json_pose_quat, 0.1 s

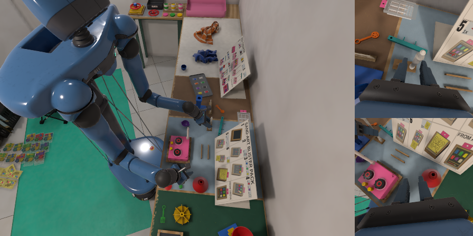R 514 -196 153, 40 51 -76, 78 -62 0, 26. L 571 180 73, 63 12 -76, 18 -98 0, 34. Base. Camera 571 -525 1191, -17 52 -84, 96 26 -3
{"right": {"position": [0.514, -0.196, 0.153], "rotation": [0.152, -0.844, -0.408, -0.312], "gripper": 0.026}, "left": {"position": [0.571, 0.180, 0.073], "rotation": [0.030, -0.935, -0.088, -0.342], "gripper": 0.034}, "base": [0.000, 0.000, 0.000]}

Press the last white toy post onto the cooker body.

{"left": {"rotation": [0.033, -0.936, -0.087, -0.339], "gripper": 0.000}}
